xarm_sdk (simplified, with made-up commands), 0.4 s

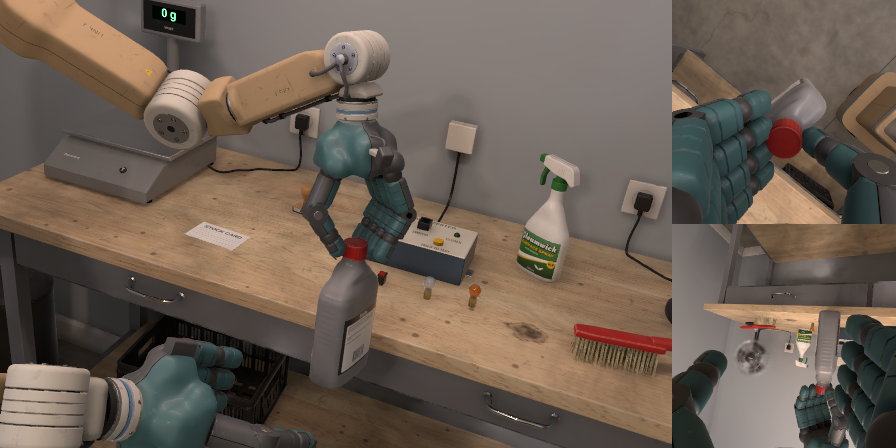R 664 -18 200, 40 79 -47, -91 38 -14, 121, tips 0 -75 181, 43 72 184, 14 72 184, -14 72 184, -43 72 184. L 664 306 286, 16 -12 -98, -75 -66 -4, 28, tips 0 31 180, 43 -23 183, 14 -23 183, -14 -23 183, -43 -23 183. Camera 949 -629 795, -29 85 -45, 92 37 10
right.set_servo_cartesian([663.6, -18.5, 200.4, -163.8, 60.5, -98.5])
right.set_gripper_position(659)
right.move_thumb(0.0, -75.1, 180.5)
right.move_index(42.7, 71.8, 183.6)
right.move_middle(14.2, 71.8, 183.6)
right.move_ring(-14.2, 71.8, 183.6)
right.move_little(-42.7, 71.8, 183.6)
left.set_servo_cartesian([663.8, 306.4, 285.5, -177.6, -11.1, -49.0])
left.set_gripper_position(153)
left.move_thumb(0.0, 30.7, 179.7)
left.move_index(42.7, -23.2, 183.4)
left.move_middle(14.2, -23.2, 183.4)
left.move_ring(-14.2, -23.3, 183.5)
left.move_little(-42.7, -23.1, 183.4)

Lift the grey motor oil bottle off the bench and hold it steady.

right.set_servo_cartesian([663.3, -18.3, 200.9, -163.7, 60.8, -98.1])
right.set_gripper_position(663)
right.move_thumb(0.0, -75.8, 180.4)
right.move_index(42.7, 72.0, 183.8)
right.move_middle(14.2, 72.0, 183.8)
right.move_ring(-14.2, 72.0, 183.8)
right.move_little(-42.7, 72.0, 183.8)
left.set_servo_cartesian([694.8, 195.8, 290.6, -178.3, -13.3, -53.0])
left.set_gripper_position(73)
left.move_thumb(0.0, 8.8, 172.3)
left.move_index(42.7, -14.0, 180.4)
left.move_middle(14.2, -12.4, 180.3)
left.move_ring(-14.2, -12.4, 180.3)
left.move_little(-42.7, -14.0, 180.4)
